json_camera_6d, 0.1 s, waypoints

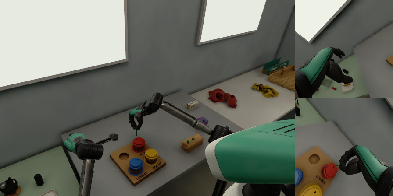R -56 148 1045, -2 84 54, -78 -35 51, 4, tips 15 35 124, 24 53 125, 7 55 125, -10 43 56, -22 42 51. L -276 215 838, -25 64 73, 58 70 -42, 80, tips 15 1 124, 24 -94 125, 7 -94 125, -10 -40 66, -22 -39 59. Base. Camera 852, 3 -84 -54
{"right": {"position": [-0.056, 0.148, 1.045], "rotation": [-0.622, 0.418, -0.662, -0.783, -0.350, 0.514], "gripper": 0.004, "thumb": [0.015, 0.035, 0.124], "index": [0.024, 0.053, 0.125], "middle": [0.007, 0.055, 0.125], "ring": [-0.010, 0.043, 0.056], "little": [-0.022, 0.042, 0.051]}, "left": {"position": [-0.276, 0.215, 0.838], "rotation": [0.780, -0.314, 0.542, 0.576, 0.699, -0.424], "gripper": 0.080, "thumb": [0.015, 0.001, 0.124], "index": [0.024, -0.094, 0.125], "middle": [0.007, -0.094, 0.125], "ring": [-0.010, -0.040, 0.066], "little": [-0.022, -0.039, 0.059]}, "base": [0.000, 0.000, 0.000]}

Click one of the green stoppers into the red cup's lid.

{"right": {"position": [-0.055, 0.148, 1.046], "rotation": [-0.615, 0.414, -0.671, -0.788, -0.351, 0.506], "gripper": 0.000, "thumb": [0.015, 0.042, 0.122], "index": [0.023, 0.052, 0.125], "middle": [0.006, 0.051, 0.124], "ring": [-0.010, 0.043, 0.057], "little": [-0.021, 0.042, 0.052]}, "left": {"position": [-0.275, 0.215, 0.837], "rotation": [0.780, -0.314, 0.542, 0.576, 0.699, -0.424], "gripper": 0.081, "thumb": [0.015, 0.002, 0.124], "index": [0.024, -0.094, 0.125], "middle": [0.007, -0.094, 0.125], "ring": [-0.010, -0.040, 0.065], "little": [-0.021, -0.038, 0.059]}, "base": [0.000, 0.000, 0.000]}
